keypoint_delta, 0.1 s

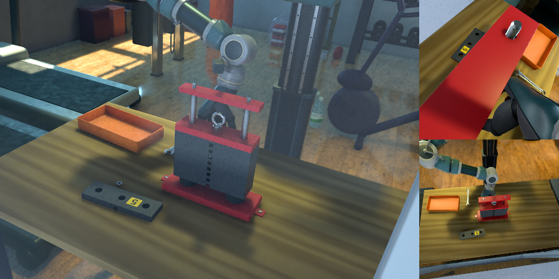R 65 459 804, 37 85 -37, -82 48 29, 38, tips 15 20 124, 23 73 125, 6 73 125, -10 40 66, -22 39 60. Base. Camera 1395, 4 49 87, 100 -7 0

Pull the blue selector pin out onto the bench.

R500500499491506504508496497t500506500i501496500m500495500r500500500l501500500 B500500500
